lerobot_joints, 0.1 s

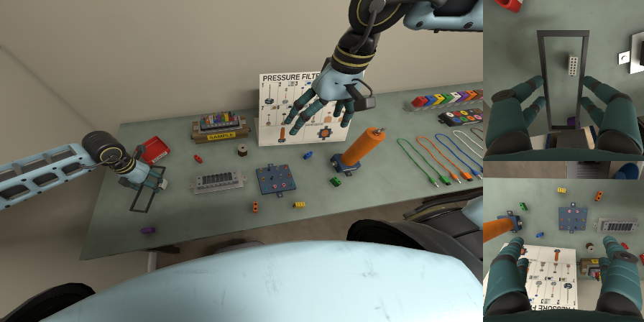R joints -15 127 31 123 -54 81 135, 372 -250 330, 0 0 -100, 0 100 0, 112, tips 19 -66 131, 19 66 131, -19 66 131, -19 -66 131. L joints 80 66 -101 114 -102 73 -58, 413 272 76, 0 0 -100, -31 -95 0, 55, tips 19 35 131, 19 -36 131, -19 -36 131, -19 35 131. Torso joints 791. Base. Head -11 58. Camera 121 -13 616, 52 -10 -85, -19 -98 0
{"right_j1.pos": -15.0, "right_j2.pos": 126.7, "right_j3.pos": 31.4, "right_j4.pos": 122.8, "right_j5.pos": -53.8, "right_j6.pos": 81.0, "right_j7.pos": 134.8, "right_grip.pos": 100, "right_thumb_x.pos": 18.6, "right_thumb_y.pos": -65.8, "right_thumb_z.pos": 131.2, "right_index_x.pos": 18.6, "right_index_y.pos": 65.7, "right_index_z.pos": 131.2, "right_middle_x.pos": -18.6, "right_middle_y.pos": 65.7, "right_middle_z.pos": 131.2, "right_ring_x.pos": -18.6, "right_ring_y.pos": -65.7, "right_ring_z.pos": 131.2, "left_j1.pos": 79.8, "left_j2.pos": 66.3, "left_j3.pos": -100.8, "left_j4.pos": 114.0, "left_j5.pos": -102.4, "left_j6.pos": 73.5, "left_j7.pos": -58.3, "left_grip.pos": 49, "left_thumb_x.pos": 18.6, "left_thumb_y.pos": 34.9, "left_thumb_z.pos": 130.8, "left_index_x.pos": 18.6, "left_index_y.pos": -36.2, "left_index_z.pos": 131.1, "left_middle_x.pos": -18.6, "left_middle_y.pos": -35.8, "left_middle_z.pos": 131.1, "left_ring_x.pos": -18.6, "left_ring_y.pos": 35.3, "left_ring_z.pos": 131.0, "t1.pos": 790.7, "forward.pos": 0.0, "left.pos": 0.0, "turn_left.pos": 0.0, "pan.pos": -10.9, "tilt.pos": 58.2}

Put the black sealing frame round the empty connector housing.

{"right_j1.pos": -15.1, "right_j2.pos": 126.6, "right_j3.pos": 31.2, "right_j4.pos": 122.9, "right_j5.pos": -54.0, "right_j6.pos": 80.7, "right_j7.pos": 134.9, "right_grip.pos": 100, "right_thumb_x.pos": 18.6, "right_thumb_y.pos": -65.8, "right_thumb_z.pos": 131.2, "right_index_x.pos": 18.6, "right_index_y.pos": 65.7, "right_index_z.pos": 131.2, "right_middle_x.pos": -18.6, "right_middle_y.pos": 65.7, "right_middle_z.pos": 131.2, "right_ring_x.pos": -18.6, "right_ring_y.pos": -65.7, "right_ring_z.pos": 131.2, "left_j1.pos": 81.2, "left_j2.pos": 56.0, "left_j3.pos": -102.6, "left_j4.pos": 114.0, "left_j5.pos": -103.0, "left_j6.pos": 74.1, "left_j7.pos": -65.4, "left_grip.pos": 36, "left_thumb_x.pos": 18.6, "left_thumb_y.pos": 29.9, "left_thumb_z.pos": 130.2, "left_index_x.pos": 18.6, "left_index_y.pos": -26.9, "left_index_z.pos": 130.2, "left_middle_x.pos": -18.6, "left_middle_y.pos": -27.1, "left_middle_z.pos": 130.2, "left_ring_x.pos": -18.6, "left_ring_y.pos": 27.1, "left_ring_z.pos": 130.2, "t1.pos": 792.4, "forward.pos": -0.2, "left.pos": -0.2, "turn_left.pos": 0.0, "pan.pos": -10.9, "tilt.pos": 58.2}
